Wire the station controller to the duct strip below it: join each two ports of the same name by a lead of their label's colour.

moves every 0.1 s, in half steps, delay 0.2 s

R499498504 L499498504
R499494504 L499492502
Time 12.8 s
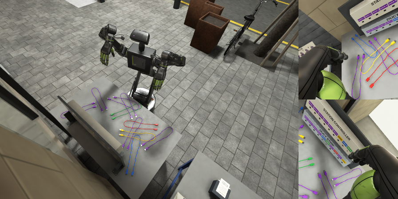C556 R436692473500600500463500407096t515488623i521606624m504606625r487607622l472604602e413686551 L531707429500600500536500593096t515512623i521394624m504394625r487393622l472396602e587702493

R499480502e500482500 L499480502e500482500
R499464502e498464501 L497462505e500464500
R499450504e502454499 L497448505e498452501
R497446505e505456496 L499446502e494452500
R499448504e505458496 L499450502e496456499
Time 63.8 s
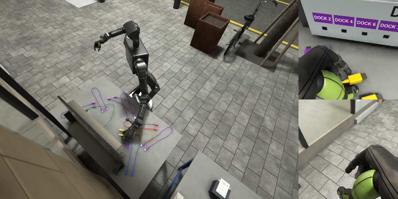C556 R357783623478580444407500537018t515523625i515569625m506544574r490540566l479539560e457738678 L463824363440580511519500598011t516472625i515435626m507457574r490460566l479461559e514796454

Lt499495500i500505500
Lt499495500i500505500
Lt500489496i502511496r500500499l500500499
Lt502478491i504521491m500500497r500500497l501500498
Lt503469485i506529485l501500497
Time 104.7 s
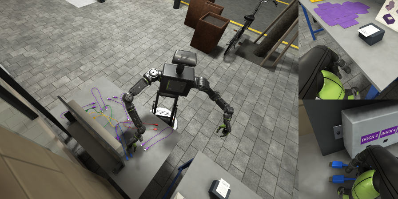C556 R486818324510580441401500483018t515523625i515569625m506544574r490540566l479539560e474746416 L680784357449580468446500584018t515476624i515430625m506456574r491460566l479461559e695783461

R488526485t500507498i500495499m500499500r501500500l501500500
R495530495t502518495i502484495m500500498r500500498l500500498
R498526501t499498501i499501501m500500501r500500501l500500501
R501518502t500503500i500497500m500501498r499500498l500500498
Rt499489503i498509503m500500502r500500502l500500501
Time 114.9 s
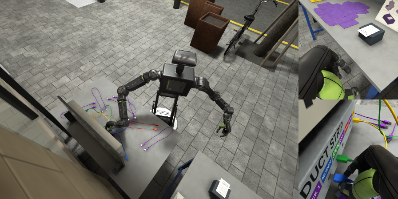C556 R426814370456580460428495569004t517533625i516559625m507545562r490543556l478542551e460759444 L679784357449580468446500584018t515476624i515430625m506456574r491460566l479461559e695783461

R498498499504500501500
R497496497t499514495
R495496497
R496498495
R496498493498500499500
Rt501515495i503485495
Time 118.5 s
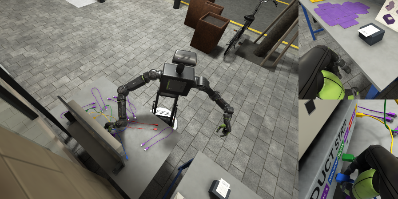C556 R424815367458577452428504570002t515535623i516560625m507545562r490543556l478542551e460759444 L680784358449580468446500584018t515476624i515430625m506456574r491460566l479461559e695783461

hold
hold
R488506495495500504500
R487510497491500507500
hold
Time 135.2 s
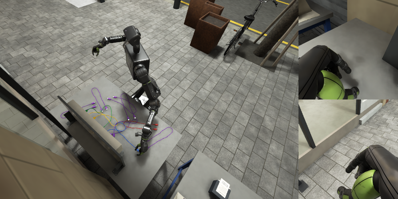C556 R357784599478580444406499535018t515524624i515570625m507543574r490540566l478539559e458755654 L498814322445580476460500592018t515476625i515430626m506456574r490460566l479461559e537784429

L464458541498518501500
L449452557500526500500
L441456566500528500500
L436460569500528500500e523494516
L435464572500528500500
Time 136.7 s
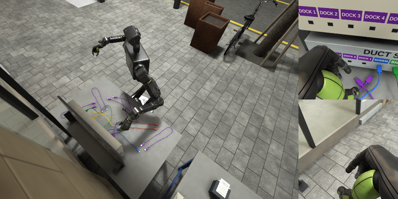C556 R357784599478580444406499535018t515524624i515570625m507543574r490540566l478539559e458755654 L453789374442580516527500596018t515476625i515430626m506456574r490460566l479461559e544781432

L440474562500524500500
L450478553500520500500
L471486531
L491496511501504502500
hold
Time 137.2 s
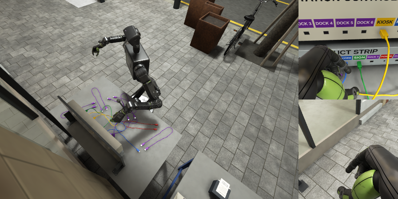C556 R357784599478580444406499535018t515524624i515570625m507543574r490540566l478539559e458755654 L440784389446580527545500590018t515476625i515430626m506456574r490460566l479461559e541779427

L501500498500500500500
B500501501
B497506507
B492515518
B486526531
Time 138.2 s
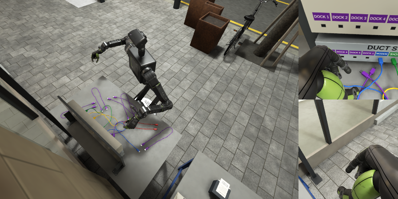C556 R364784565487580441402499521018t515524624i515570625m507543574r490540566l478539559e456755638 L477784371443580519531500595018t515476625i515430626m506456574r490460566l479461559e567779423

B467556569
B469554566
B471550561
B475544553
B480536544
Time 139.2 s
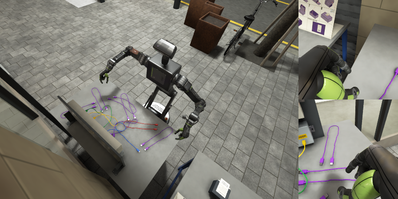C556 R405783489509580441401499483018t515524624i515570625m507543574r490540566l478539559e463755587 L581784350440580496494500600018t515476625i515430626m506456574r490460566l479461559e649779432

B501527527
B500538537
B499547544
B499554551
B499558555
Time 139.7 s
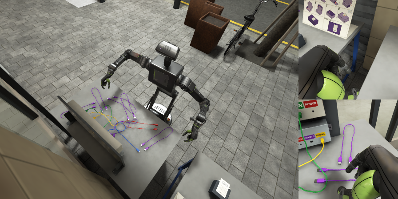C556 R418784464516580442404500473018t515524624i515570625m507543574r490540566l478539559e467755568 L608784344441580490483500599018t515476625i515430626m506456574r490460566l479461559e668779433

B498560558
B498561559
B498559558
B499556555
B499551550
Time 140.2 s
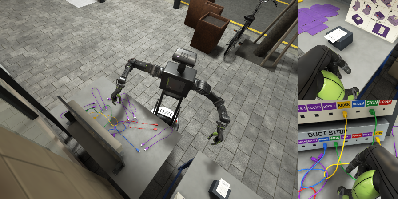C556 R455784417528580447412499453018t515524624i515570625m507543574r490540566l478539559e480755530 L666784341444580478463500593018t515476625i515430626m506456574r490460566l479461559e706779441

B499545544
B500535534
B500526525
B500516515
hold
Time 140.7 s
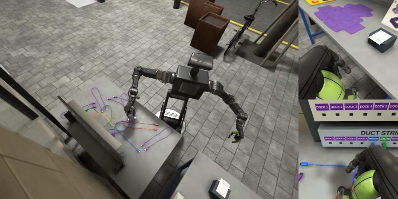C556 R487783391535580451420499441018t515524624i515570625m507543574r490540566l478539559e494755506 L707784346448580470450500586018t515476625i515430626m506456574r490460566l479461559e730779451

hold
hold
hold
hold
hold
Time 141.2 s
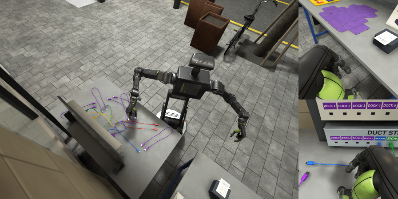C556 R487784390536580452420500440018t515524624i515570625m507543574r490540566l478539559e495755504 L708783347448580469449500586018t515476625i515430626m506456574r490460566l479461559e732779452

hold
hold
hold
hold
Re507524496
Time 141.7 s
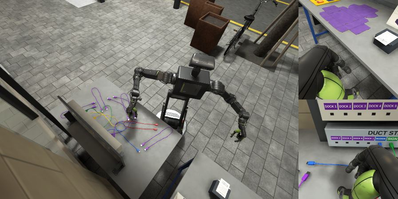C556 R488784390536580452420499440018t515524624i515570625m507543574r490540566l478539559e496755504 L709784347448580469449500586018t515476625i515430626m506456574r490460566l479461559e732779452

Re514544492
Re518552489
Re519550486
Re520552484
Re517542485
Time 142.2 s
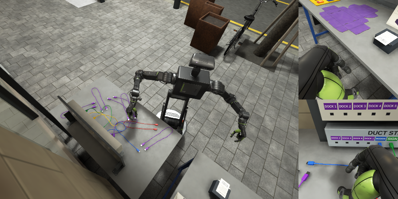C556 R488784390536580452420499440018t515524624i515570625m507543574r490540566l478539559e499765502 L709784347448580469449500586018t515476625i515430626m506456574r490460566l479461559e732779452

hold
hold
hold
R504508468500496500500
R508520438500494500500
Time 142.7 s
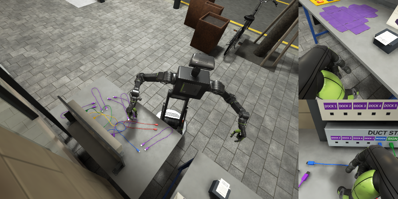C556 R488784390536580452420500440018t515524624i515570625m507543574r490540566l478539559e501770500 L709784347448580469449500586018t515476625i515430626m506456574r490460566l479461559e732779452

R508528417500492500500
R508534409500490500500
R510536408500490500500
R511536410500492500500e487510416
R511538412498492501500
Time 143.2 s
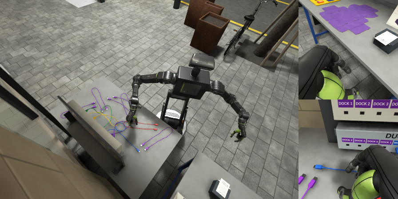C556 R490792369540580455425500434018t515524624i515570625m507543574r490540566l478539559e492764483 L709784347448580469449500586018t515476625i515430626m506456574r490460566l479461559e732779452

R513542411498492501500
R515548413498490501500
R516552415498490501500
R518558422500490500500
R517558435500492500500
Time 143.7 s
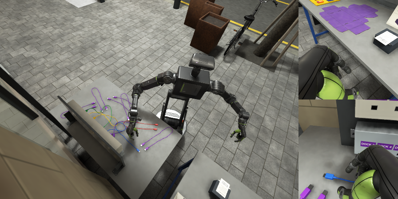C556 R493804346544580458431500427018t515524624i515570625m507543574r490540566l478539559e497775460 L709784347448580469449500586018t515476625i515430626m506456574r490460566l479461559e732779452

R514554455498494501500
R513546472498496501500
R507528488
hold
hold
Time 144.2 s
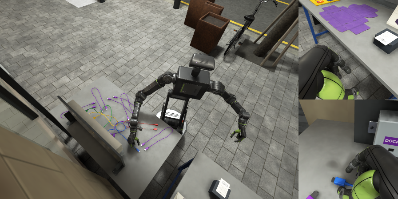C556 R497817335546580461435500424018t515524624i515570625m507543574r490540566l478539559e503780449 L709784347448580469449500586018t515476625i515430626m506456574r490460566l479461559e732779452

hold
hold
hold
R499496504
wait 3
R500508494t500502500i500497500
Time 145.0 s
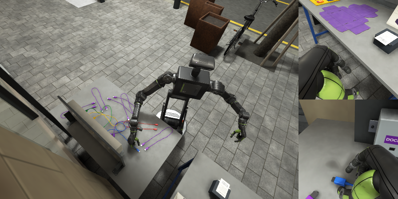C556 R497817335546580461435500424018t515524624i515570625m507543574r490540566l478539559e503780448 L709784347448580469449500586018t515476625i515430626m506456574r490460566l479461559e732779452

R500518485t501512497i502488497m500500498r500501498l501500499
R501532487t500504499i501496499m499500500r500500499l501500500
R499540496t501514497i502487497m500500498r500500498l501500499
R500534500t500499501i500500501m500500501r500500501l500500501
R501520502t501510498i501489497m500500498r500500498l500500499
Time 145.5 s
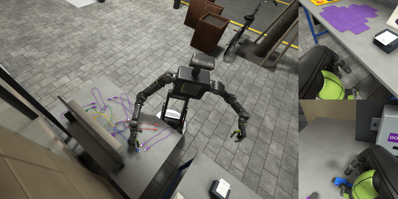C556 R497822333546580461435500424007t516531623i516563624m506543573r490540565l479539559e506782445 L709784347448580469449500586018t515476625i515430626m506456574r490460566l479461559e732779452

R501510504t499492502i498508502m500500502r500500501l500500501
R501508504t498492502i498509502
Rt498491502i498510502
Rt499496501i499505501
Rt499504501i500497501
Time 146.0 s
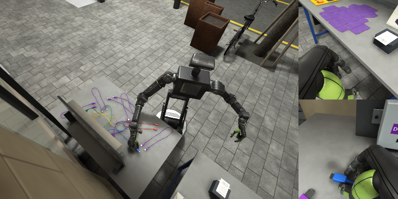C556 R497826333546580461435499424010t516529624i515565625m506543574r490540566l479539559e507783445 L709784347448580469449500586018t515476625i515430626m506456574r490460566l479461559e732779452

Rt499506500i500495500
Ri500493500
Rt499507499i501492499
Ri501493500
Rt499501499i500497499
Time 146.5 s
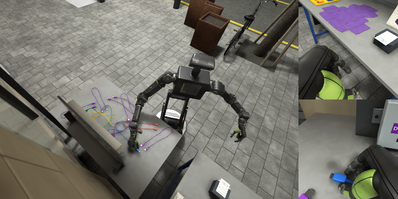C556 R497826333546580461435499424007t516532625i515563626m506543574r490540566l479539559e507783445 L709784347448580469449500586018t515476625i515430626m506456574r490460566l479461559e732779452

Rt500512496i502487495m500500498r500500499l500500499
Rt501523491i504477490m500500497r500500497l500500497
Rt503531486i506471485
Ri506472486m500500497r500500497l501501497
Rm500500497r500500497l501501498
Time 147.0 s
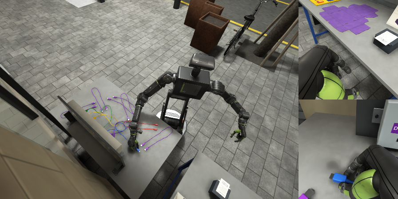C556 R497826333546580461435500424003t516533624i516559625m506543572r490540564l478539558e507783445 L709784347448580469449500586018t515476625i515430626m506456574r490460566l479461559e732779452

Rt502529487m500500497l501501498
Rm500500497r500500497l500500498
hold
R498498501m500500497r500501497l500500498
R499492502
R499482502t502526489i505475488m500500497r500501498l500501498
R501466502t501518493i503482493m500500497r500501498l500501498
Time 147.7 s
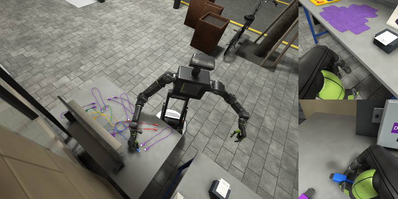C556 R497826333546580461435500424002t516534624i516559625m507544567r490540559l479540553e507783445 L709784347448580469449500586018t515476625i515430626m506456574r490460566l479461559e732779452

R500454500t501513496i502487496
R501448502m500501498r500501499l500501499
R501450502r499501499
R499466502r499502499
hold
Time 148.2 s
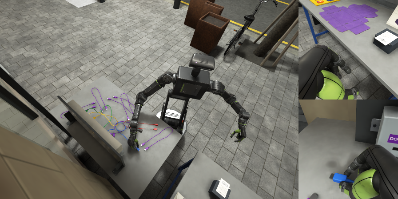C556 R497816333546580461435500424003t516534624i516559626m507544563r490542556l478542551e504780446 L709784347448580469449500586018t515476625i515430626m506456574r490460566l479461559e732779452

hold
hold
R510468520499510498500
R514434544499522498500
R504414561500530500500t502515495i503485494
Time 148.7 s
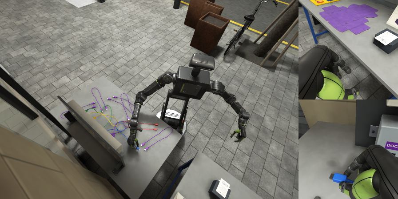C556 R498812334545580460433500426003t516534624i516559626m507545563r490543556l478542551e503780448 L709784347448580469449500586018t515476625i515430626m506456574r490460566l479461559e732779452

R490410569500534500500t502519494i503482493
R472412572500536500500t502522492i504479491
R459418571500536500500t502525490i504477490
R451426570501534498500t503527489i505474488
R443430572501534498500t504530486i504471485
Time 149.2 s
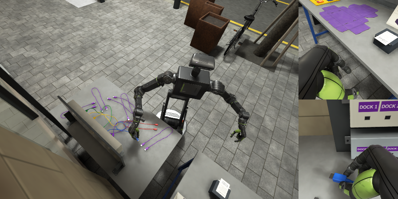C556 R494791349532579448415499447003t516534624i517559626m507545563r490543556l478542551e498777460 L709784347448580469449500586018t515476625i515430626m506456574r490460566l479461559e732779452

R437434571502536499500i505471486e476462542
R432438569500536500500t504529487e479462537
R427442566500536500500
R422446565500536500500
R418452564502536499500
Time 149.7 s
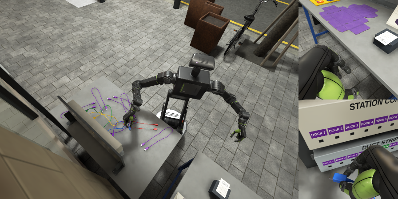C556 R475772368512579439402500480002t516535624i516559625m507545563r490543556l478542551e491767473 L709784347448580469449500586018t515476625i515430626m506456574r490460566l479461559e732779452

R416456563502536499500
R413460561500536500500
R411464560500536500500
R408470556500536500500e491478507
R405474553501536502500e489474505
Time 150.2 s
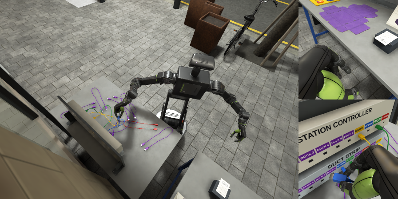C556 R452761385493579439401501513002t516535624i516559625m507545563r490543556l478542551e490763477 L709784347448580469449500586018t515476625i515430626m506456574r490460566l479461559e732779452

R404480549501536502500t504526489i505474488e489474499
R403488545500536500500t504527488i505472487e488472495
R399498540500536500500t504525490i505475489
R397510534501536502500t504528488i506472487
R401526523501534502500t504529487i506471486
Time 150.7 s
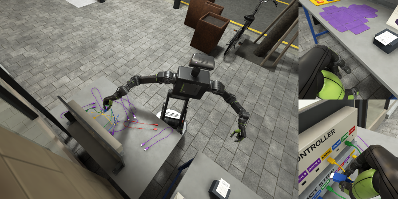C556 R428757397475579443409501541002t517535624i516559625m507545563r490543556l478542551e488758477 L709784347448580469449500586018t515476625i515430626m506456574r490460566l479461559e732779452

R404542512501534502500t503529487
R415556499501524502500t502529487
R432566486498510501500
R453566480
R473552478501500502500
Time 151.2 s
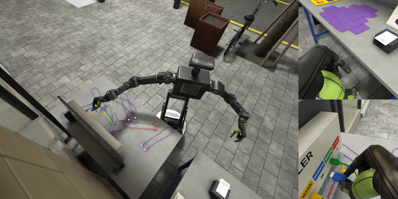C556 R402768401461579452423500564002t518535624i516559625m507545563r490543556l478542551e485752468 L708784347448580469449500586018t515476625i515430626m506456574r490460566l479461559e732779452

R490526486
R500506494t501526489i505474488
Rt500518494i503482493m500501499
R504498499t499513496i502486495
Rt500513496
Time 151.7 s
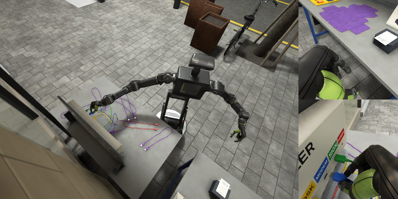C556 R396777398460578452423500564003t517535624i516559625m507545562r490543556l478542551e487756460 L708784347448580469449500586018t515476625i515430626m506456574r490460566l479461559e732779452

hold
R504498499i502487495m500500501
hold
R504496499
hold
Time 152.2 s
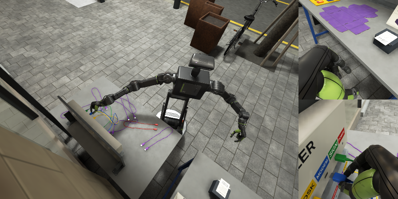C556 R397777398460578452423500564004t517534624i516559625m507546562r490543556l478542551e487756460 L708784347448580469449500586018t515476625i515430626m506456574r490460566l479461559e732779452

hold
hold
R499498498504496501500
R496498495511494501500
R496496493509496502500
R498496494
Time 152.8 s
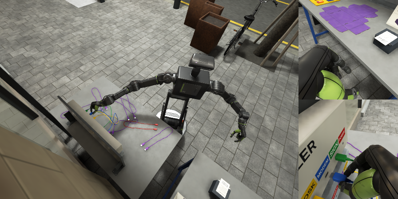C556 R397777397461579453422498563004t517534624i516559625m507546563r490543556l478542551e487756458 L708784347448580469449500586018t515476625i515430626m506456574r490460566l479461559e732779452

R499498498
hold
hold
hold
hold
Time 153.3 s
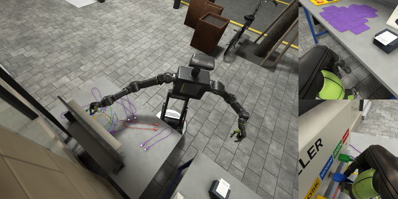C556 R396777396461580455421496562004t517534624i516559625m507546563r490543556l478542551e487755456 L708784347448580469449500586018t515476625i515430626m506456574r490460566l479461559e732779452

hold
R501494504
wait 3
R502498499
R499498498500498500500
R499498496
R496496495
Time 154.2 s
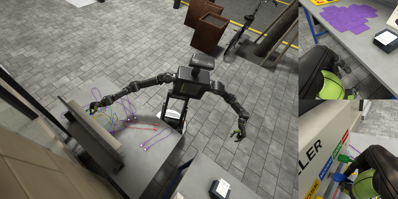C556 R396777396461580455421496561004t517534624i516559625m507546563r490543556l478542551e487755456 L708784347448580469449500586018t515476625i515430626m506456574r490460566l479461559e732779452

R496496493
R498498492498500499500
Rt501515495i503485495
R501498496t501518493i503482493
Rt502521492i504479492
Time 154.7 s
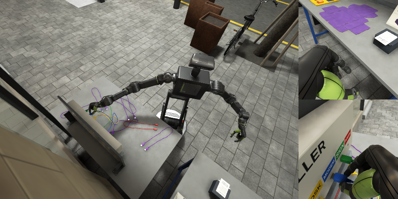C556 R395777395462581455421497561004t516534624i516560625m507546563r490543556l478542551e487755454 L709784347448580469449500586018t515476625i515430626m506456574r490460566l479461559e732779452

R501500496t502524490i504476489
Rt503526489i505473488
Rt503528487i504470485
hold
Rt504528487
